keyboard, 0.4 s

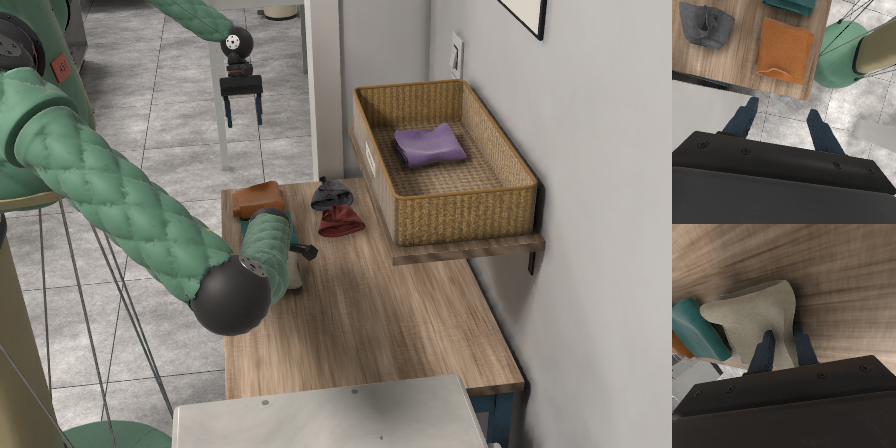R -175 1071 1525, -5 92 39, 12 40 -91, 27. L -274 911 2045, 6 91 -42, -99 0 -14, 68. Base. Camera 1871, -2 52 86, 100 3 0

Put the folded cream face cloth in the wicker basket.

R> a1 f1 w4 i10 j1 x10
